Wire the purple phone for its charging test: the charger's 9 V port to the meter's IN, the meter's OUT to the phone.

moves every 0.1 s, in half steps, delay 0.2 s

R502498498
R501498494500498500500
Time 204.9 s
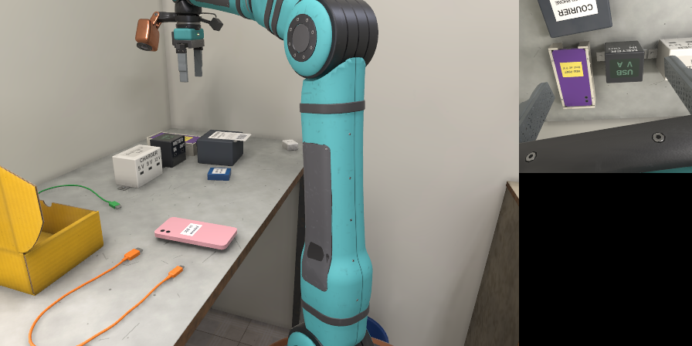C521 R451537522500600500483500401110

R498502490500496500460
R490508479500490502460
R481516467501480504460
R473522455501468504460
R470526449501458506462
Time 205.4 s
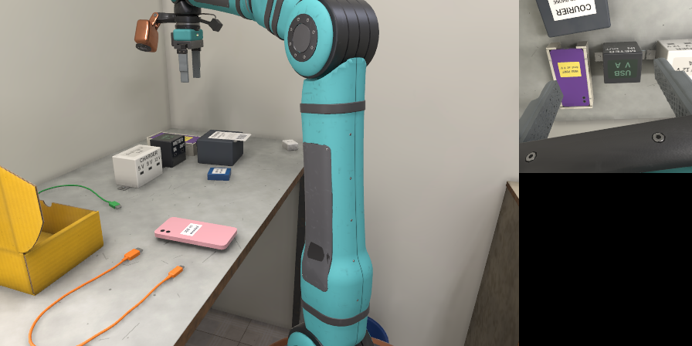C521 R450539521500600500487500401071

R469530446500454506500
R469530446500452506500
R469528443499450506500
R468530444497450508500
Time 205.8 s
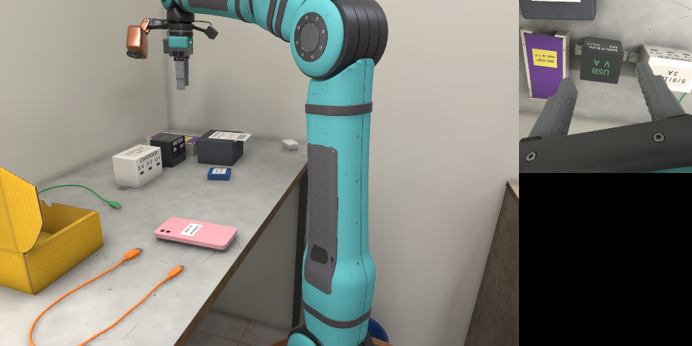C521 R445543513497600500510500401039

R468528445496450507500
R470528444496452507500
R471528445498452506500
R471528443497452505500
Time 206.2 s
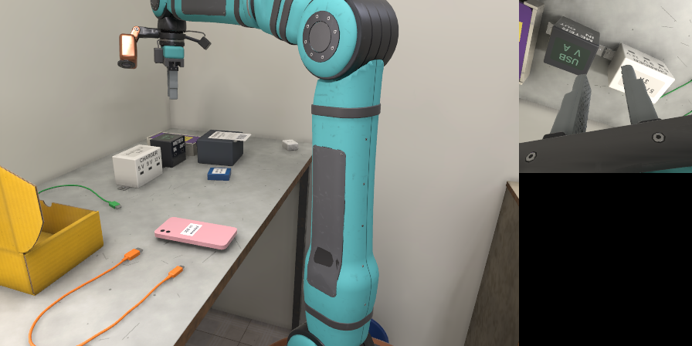C521 R440549504494600497539500408032

R473528444497450505500
R472528443495450507500
R472528443495450506500
R471528444494452506500
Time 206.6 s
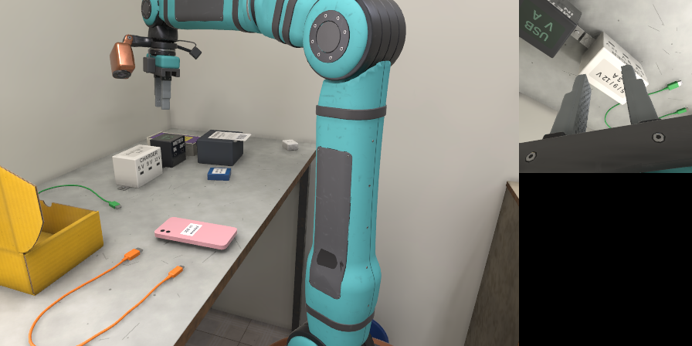C521 R435553496492600494560500420032

R472528443494452505500
R472528441494452505500
R470528441495450503500
R471528441495450503500
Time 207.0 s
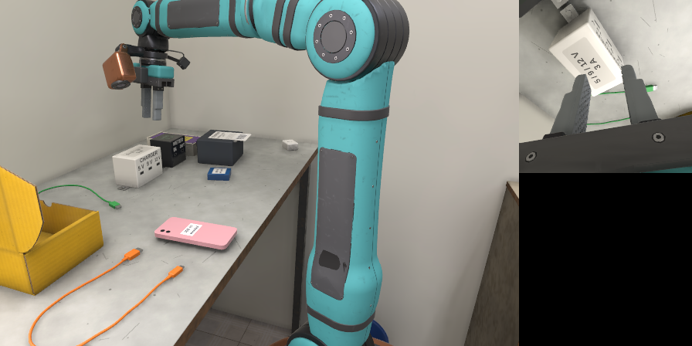C521 R429559485492599488582500443032

R470530441494450502500
R472530442492452503500
R471530441492452502500
R472530442492452501500
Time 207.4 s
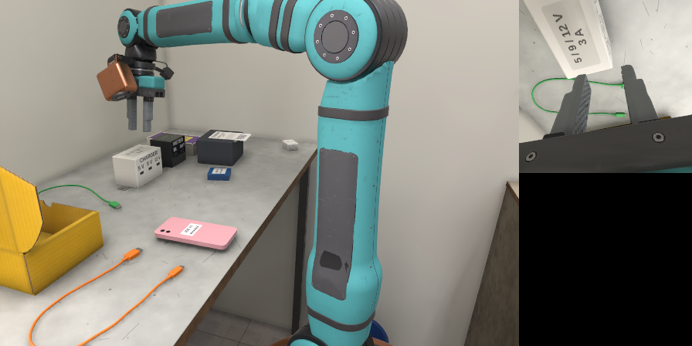C521 R424564476494598484595500470032

R470530445494450501500
R471528447494450500500
R473526448494450500500
R475526450492450499500
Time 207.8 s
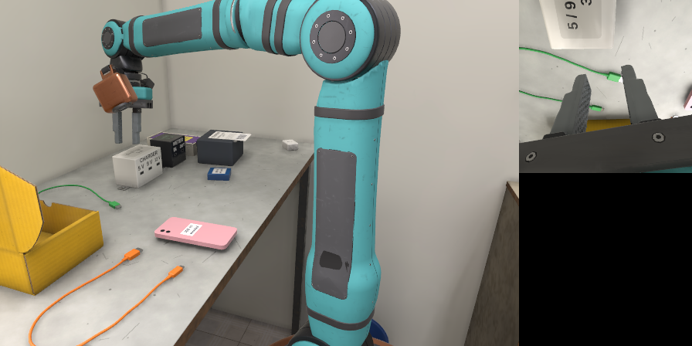C521 R419570467499598479600500498032

R478524452492452498500
R478524456494452498500
R479522460494452498500
R482520463495450497500
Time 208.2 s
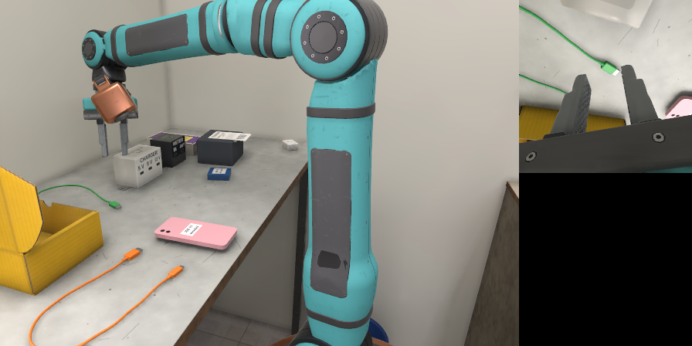C521 R415575459507597476596500526032

R487516467495450497500
R490514472495450497500
R492512478495452496500
R497510483493454496500
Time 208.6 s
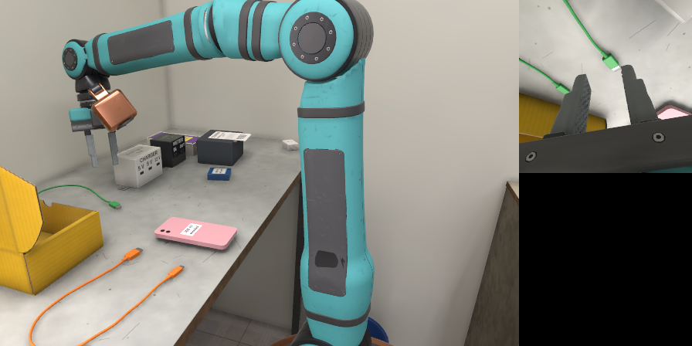C521 R412578453514596476587500550032

R501510489493460495500
R505512491495470497500
R505512494497480495500
R506510494
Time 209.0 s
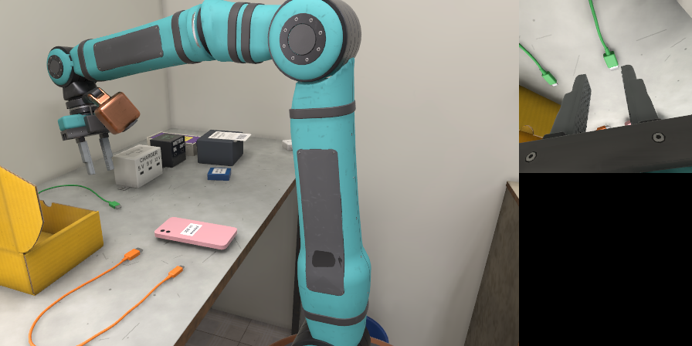C521 R411580450523595478568500573032

hold
hold
hold
hold
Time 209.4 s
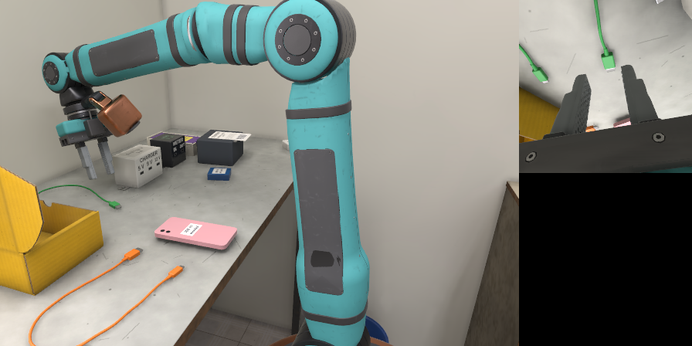C521 R411582450527594478563500577032

hold
hold
R504496498
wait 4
R505506497
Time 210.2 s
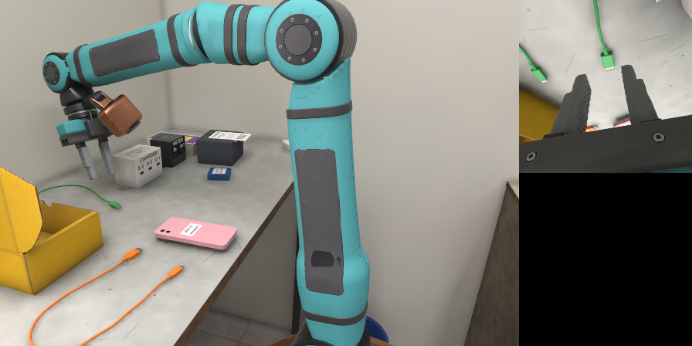C521 R412582449527594478564500577032

R510514492499500498500
R517530486495502496500
R524544482494502494500
R528554480494502494500
R525554480494502494500
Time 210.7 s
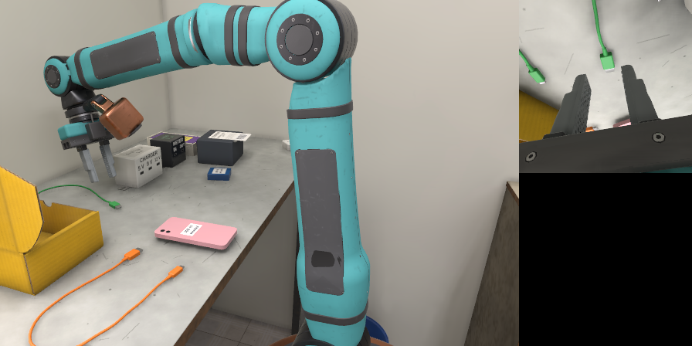C521 R413585449527593477564500577032

R522546482
R516538487
R511524492
R508512494
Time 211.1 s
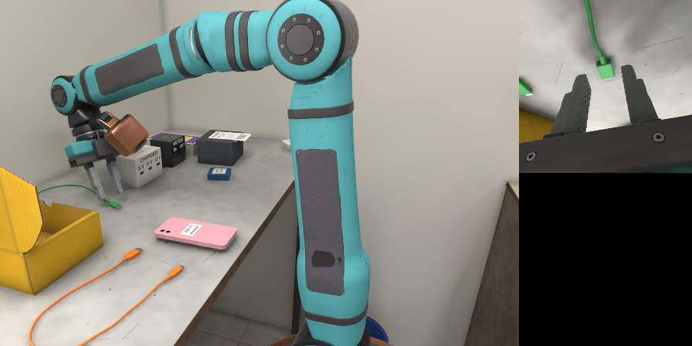C521 R417594445530592474565500576032

hold
R504500498
hold
R502498499500500500468
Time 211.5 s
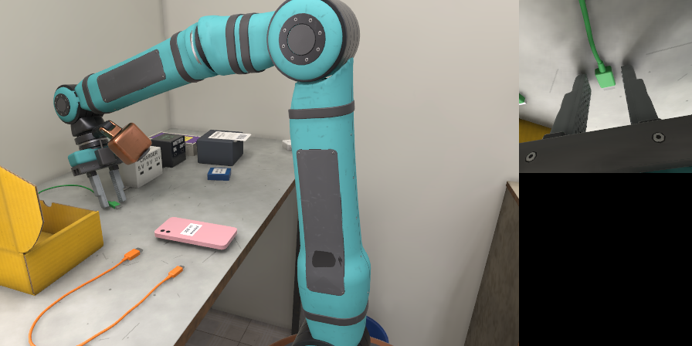C521 R418597444530592474565500576032

hold
hold
hold
hold
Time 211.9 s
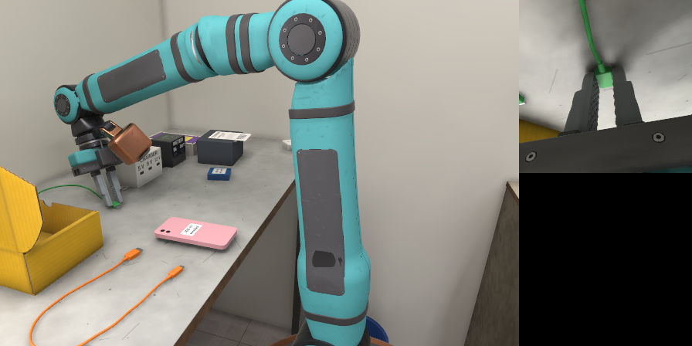C521 R418597444531592474565500576015

hold
R502494499
R501484497
R496462488501506502500
R491438478503512501500
R483410464504522503500
R475390452502530503500
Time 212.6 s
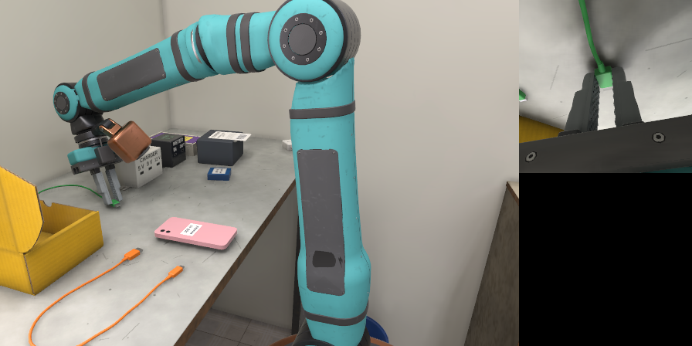C521 R418594444530592473566500575015

R471378445502536503500
R467376445501540502500
R465378448501544502500
R464382452498546501500
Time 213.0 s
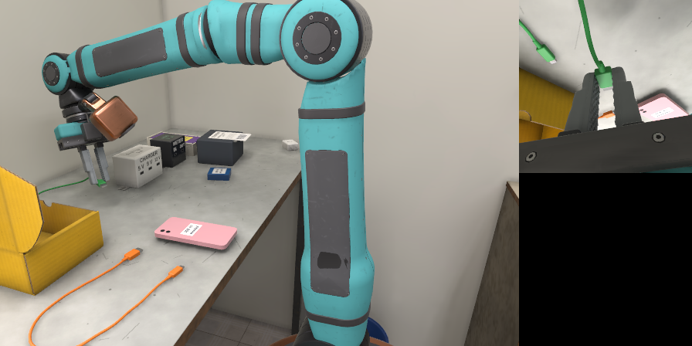C521 R413576436524593471578500563015

R465392459499548501500
R468402467497548500500
R471416475497548500500
R473428482496548499500
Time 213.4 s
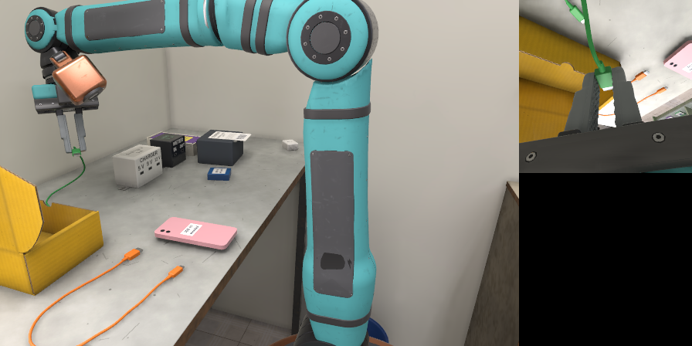C521 R407557429515593466592500540015

R479440488496548500500
R485450495497548501500
R492458499497548501500
R496464505499548502500
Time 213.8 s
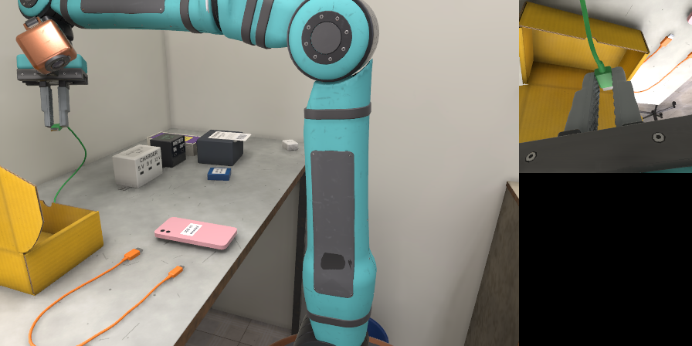C521 R402546426505592461599499513015

R502472509498550501500
R508478514500550502500
R516482518500548500500
R519486520500548500500
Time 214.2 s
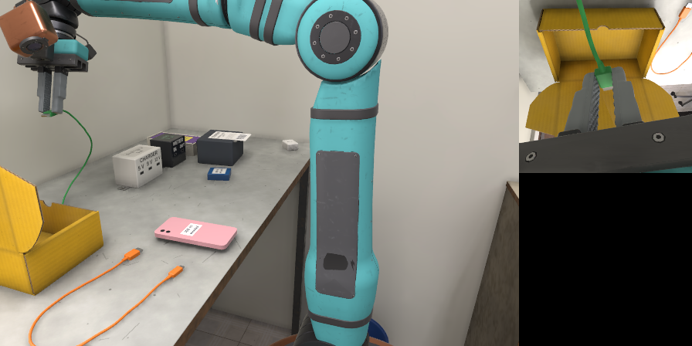C521 R402540427494592461599500484015

R525490525500548500500
R531494527500548500500
R536498532500548502500
R540500535502548501500
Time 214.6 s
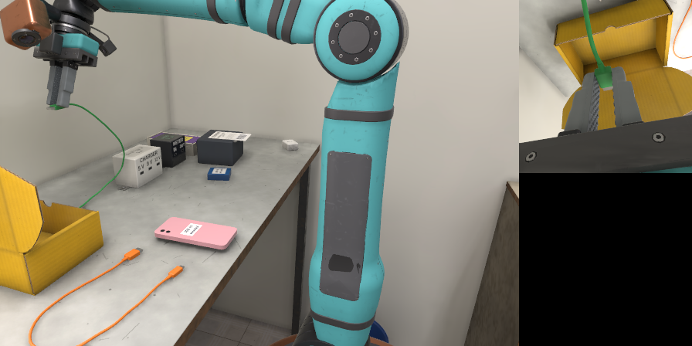C521 R405538431483592464590499457015

R543504540502548499500
R546506542502548499500
R547512548500548500500
R549514550501548502500
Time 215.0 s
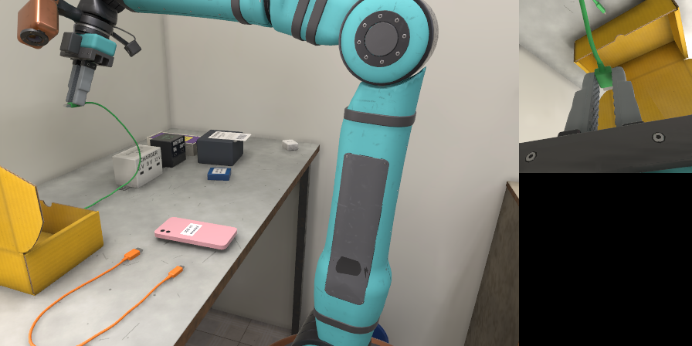C521 R410539436475592469577500437015

R550520555501548502500
R551524557502548499500
R548532561501548499500
R546538562501548499500
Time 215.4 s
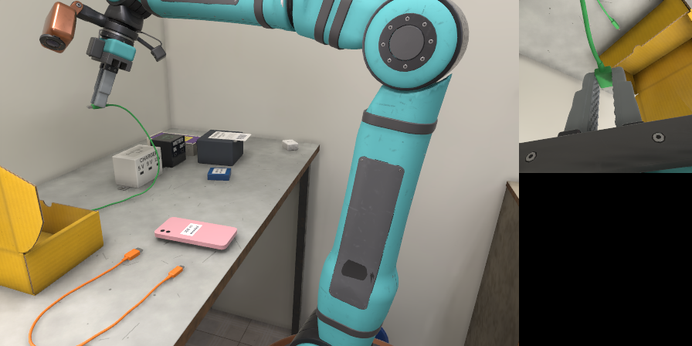C521 R419542446466591478554500416015

R543548564503548500500
R540556565502550501500
R538568565502550501500
R534578565500548500500
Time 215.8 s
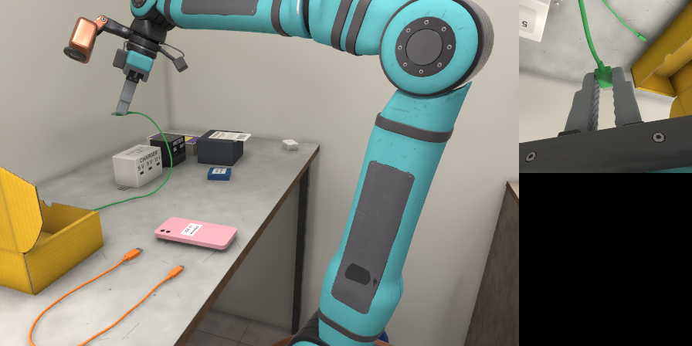C521 R425548455462592487532499405015

R532586563501548498500
R530594561503548499500
R528600559502548499500
R526604558502546500500
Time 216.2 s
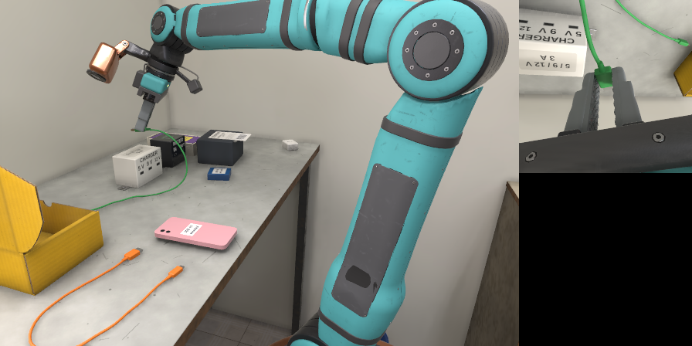C521 R432562467460592499500499400015

R522602551502542500500
R516596541502534500500
R512576526502522500500
R507554514
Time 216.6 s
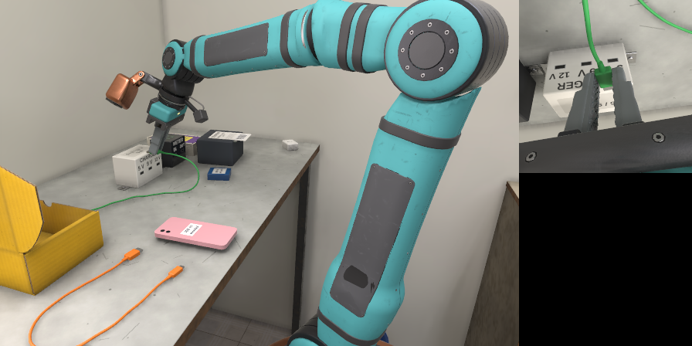C521 R436579477461592510474499403015

R504530504500504500500
R502514500500502500500
hold
hold
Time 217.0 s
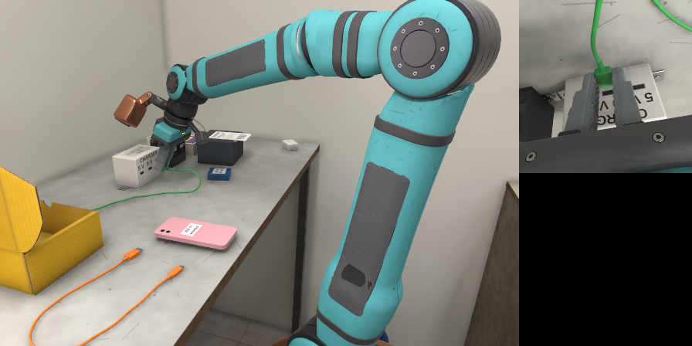C521 R437589479462592513467500405015

hold
hold
hold
hold
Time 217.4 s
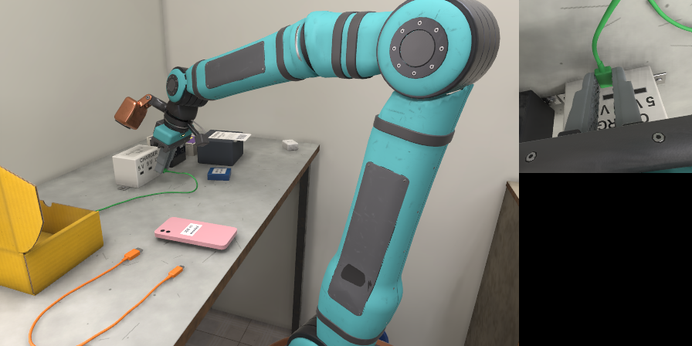C521 R437589479462592513467500406015

hold
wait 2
R498498502
R495498505
R491498507
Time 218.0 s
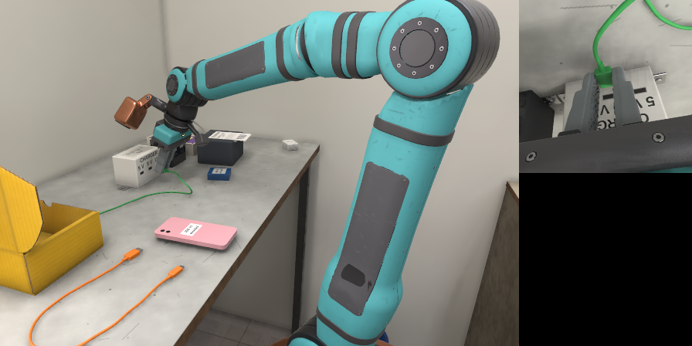C521 R436589479462592513467500406015

R489498509
R487498508
R487498508
R487498506
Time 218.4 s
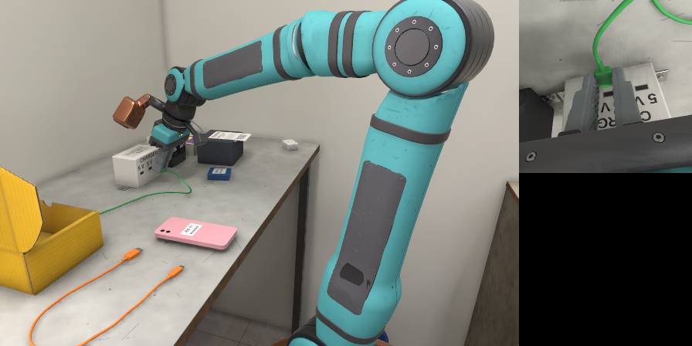C521 R435589481462592513467500406015

R487498506
R486496504
R485498506
R485498506
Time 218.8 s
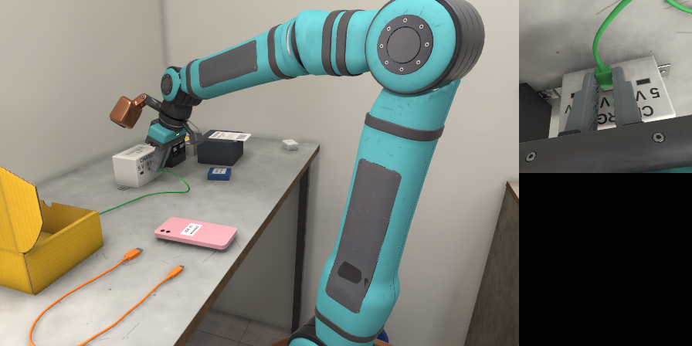C521 R433589482462592513467500406015

R487498506
hold
R490498503
hold
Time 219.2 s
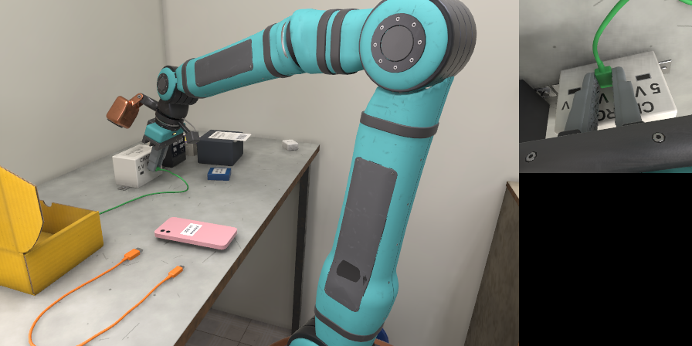C521 R431589482464592512467500406015

hold
R498498500
R506498497
hold
hold
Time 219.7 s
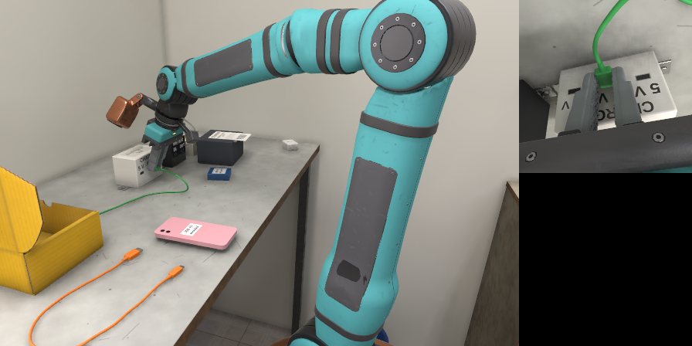C521 R431589482463592513467500406015

R506496497
hold
hold
R502498498
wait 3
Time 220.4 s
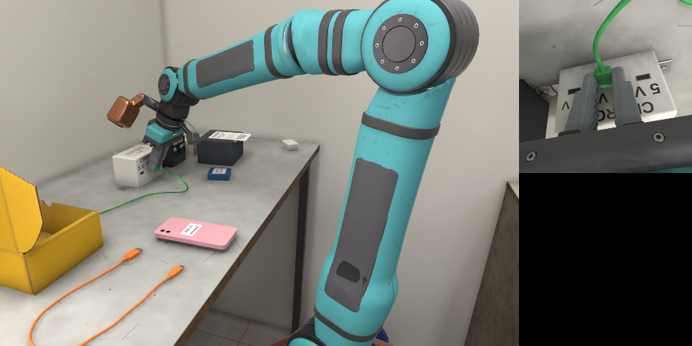C521 R431589482462592513467500406015

R502498498500500500500
hold
hold
hold
R502498498500500500510
R502498498500500500506
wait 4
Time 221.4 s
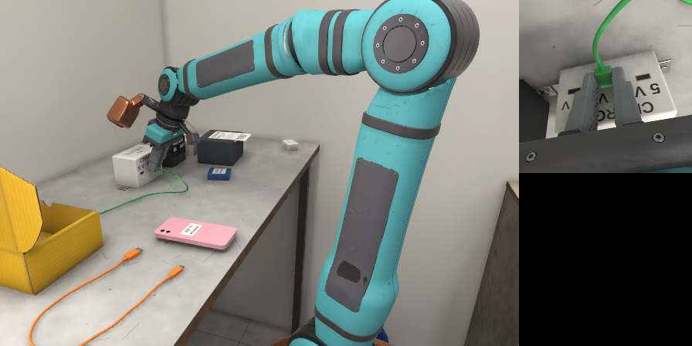C521 R431589482462592513467500406021

R502496500
R506490499
R508482497500498500500
R509464493500496500500
R507450489500490500508
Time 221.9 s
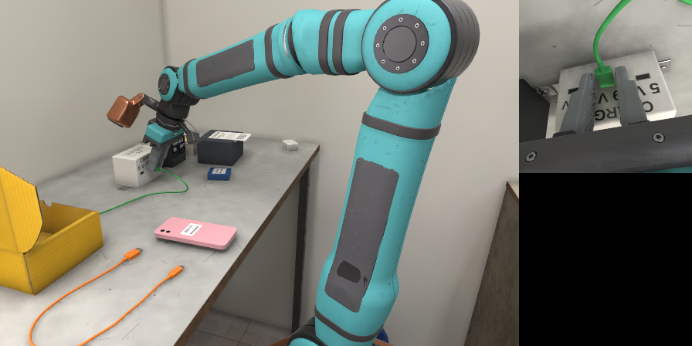C521 R431588482462592513467500406021

R502440480500480502500
R497442466500470502500
R491452449500462504500
R483464436500458504500
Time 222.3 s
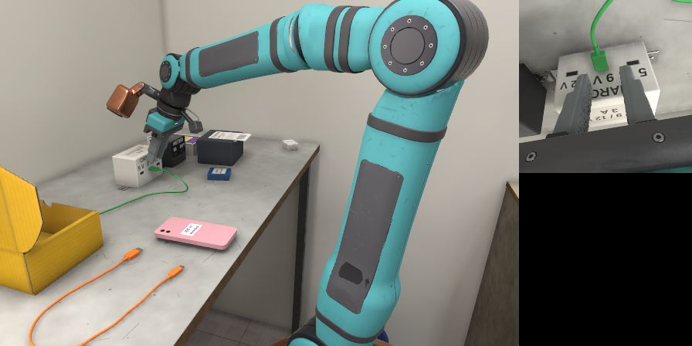C521 R432580479461591510476500403029

R475476425500454506500
R469484416500454504500
R463492410499454504500
R459498407499454504500
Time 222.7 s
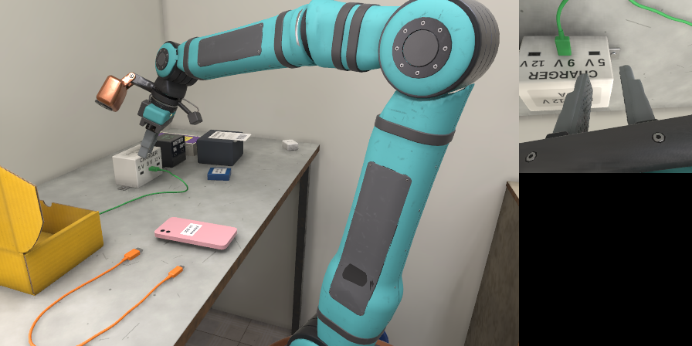C521 R428575468457590500501500400029

R456502408498452506500
R453506408498452506500
R453510410497452505500
R452514412498452503500
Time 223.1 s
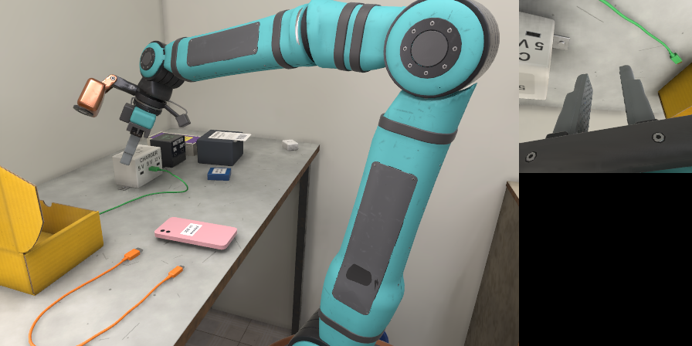C521 R422575454457590490525501403029

R454520415498454503500
R455526418498454503500
R458534424494454503500
R462538431496458501500
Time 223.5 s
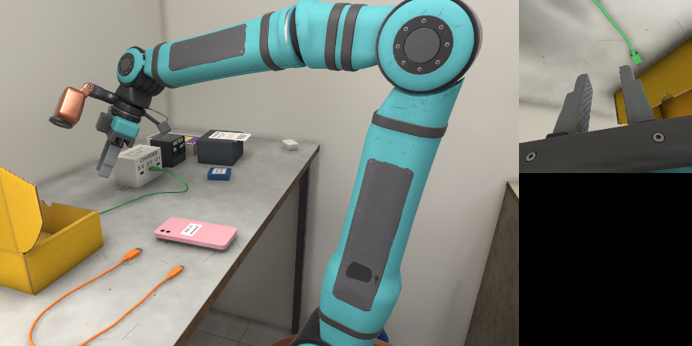C521 R413579438460589476553501415029

R468540446497466503500
R476536460498476501500
R487524477
R494512490
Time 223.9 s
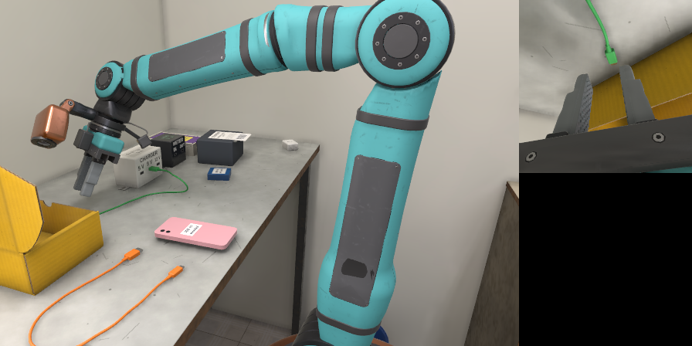C521 R407585429465588467570500428029

R498504497
hold
hold
hold
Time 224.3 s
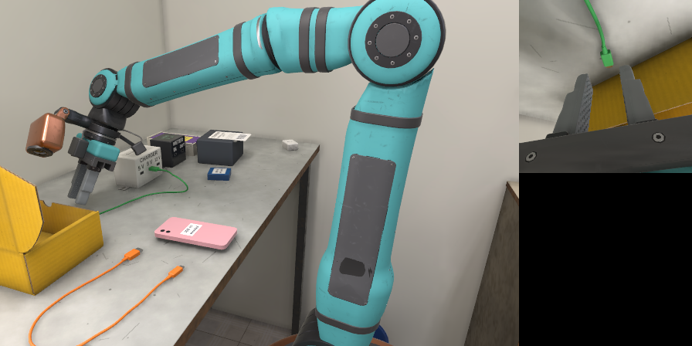C521 R406587427466588466571500430029

R500506496
R497514490498500501500
R491530484
R488540479
R485542478
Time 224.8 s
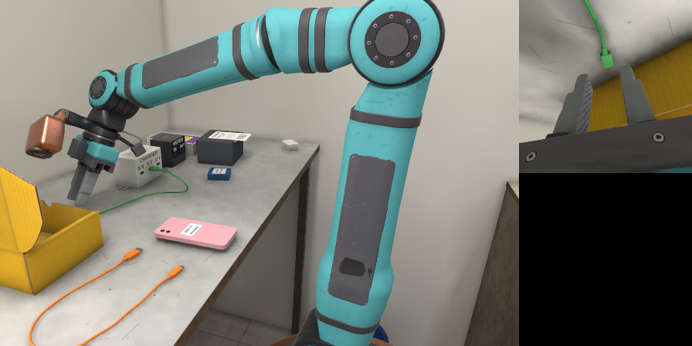C521 R405588427466588466571500430029

R487536482
R491524489
R496514493
hold
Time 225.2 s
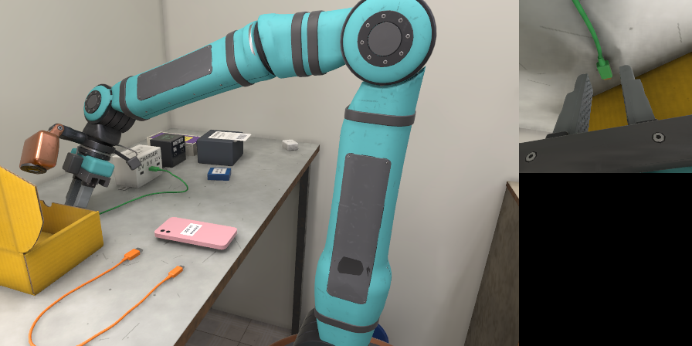C521 R403595423466587465571500430029

hold
hold
R502498499501500502471
hold
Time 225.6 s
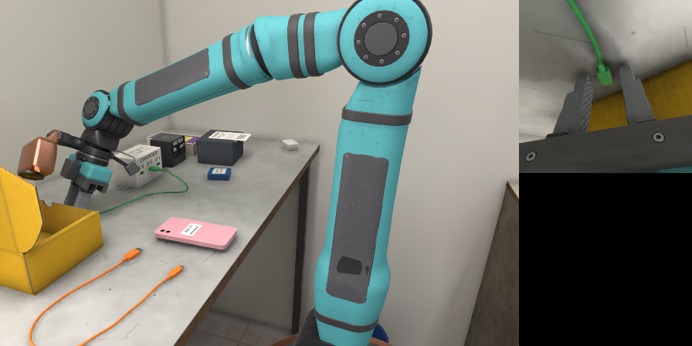C521 R402597423466587465571500430029

hold
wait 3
R503494501
R502484503
R506462510500504500500
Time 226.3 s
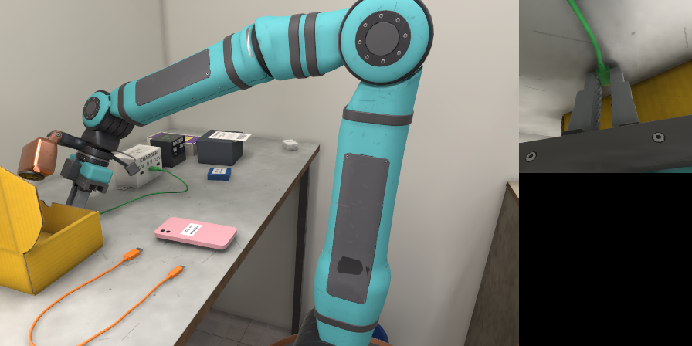C521 R402597423465587465571500430011

R511438519500508500500
R520414535500514500500
R527398549500520500500
R535394568500528500500
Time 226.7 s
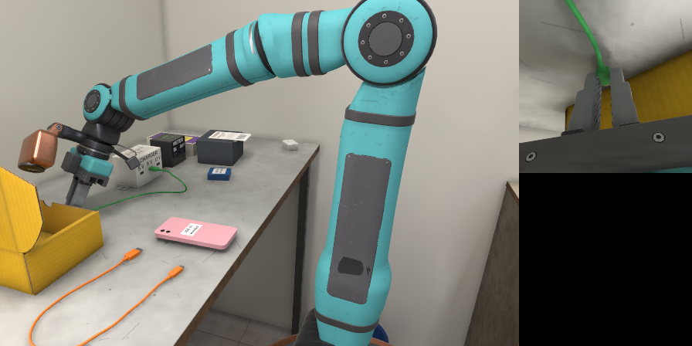C521 R403591425465587466569500428011

R541398581500532500500
R548410594500536500500
R554424603500540500500
R558440612502542499500
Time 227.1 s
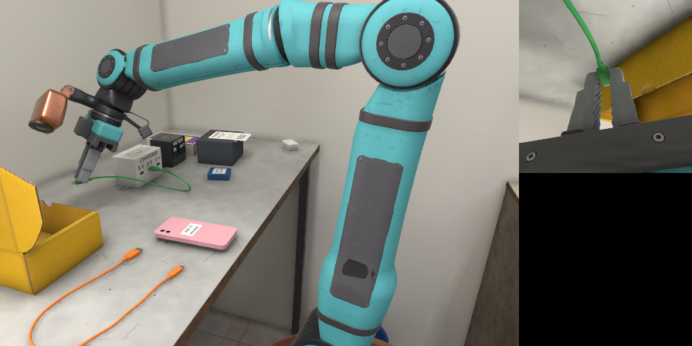C521 R409574436460587472557500418011

R561454616501544499500
R563464621501546499500
R565474625503548500500
R568484627503548499500
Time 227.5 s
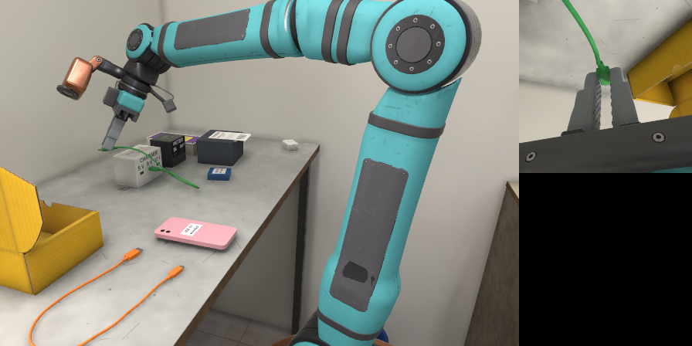C521 R418564455454587482536499407011

R569494627503548499500
R570506624501546498500
R570518624501546498500
R568536618501544498500
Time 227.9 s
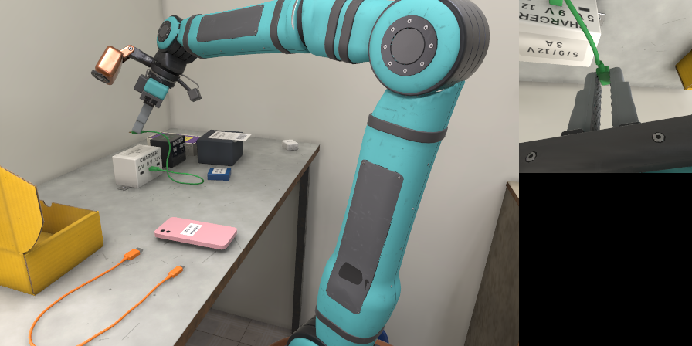C521 R428561473451587493513499401011

R563554612502544499500
R555576601502540498500
R547592587502534498500
R535598569502528498500
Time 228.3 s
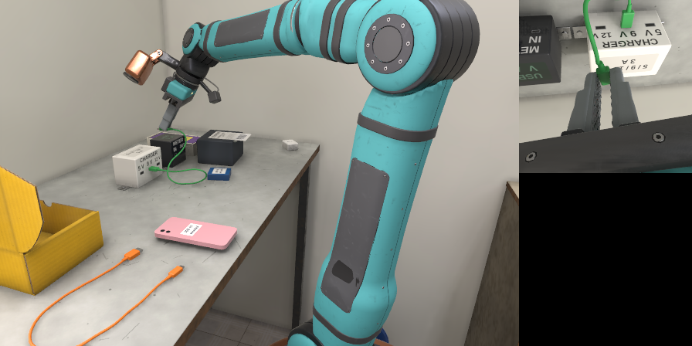C521 R440567495452587507484499401011

R525596551502520498500
R514576530502512500500
R509554516
R504530506
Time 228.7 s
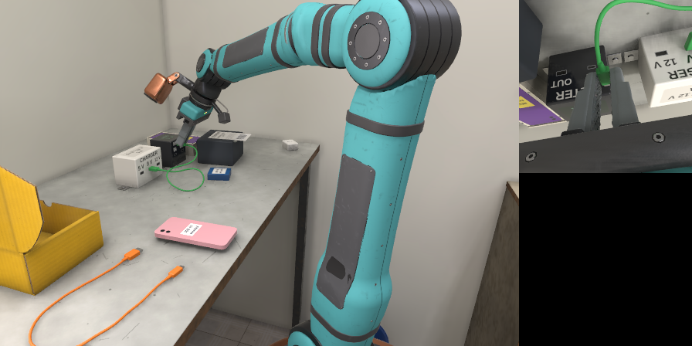C521 R445581506454588514470499405011

R502514500500502500500
hold
hold
hold
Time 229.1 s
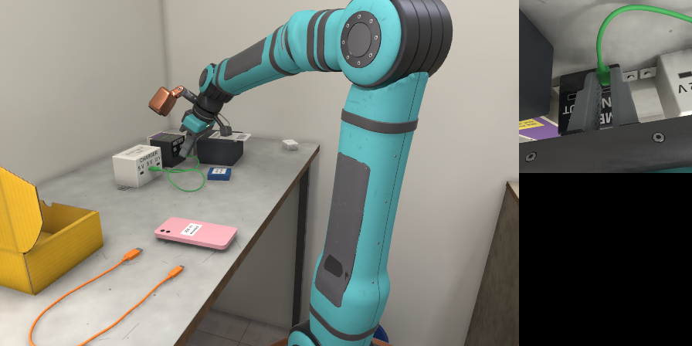C521 R446589509454588516467500406011

R498498500
R496498504
R493498509
R489498511
R489498509
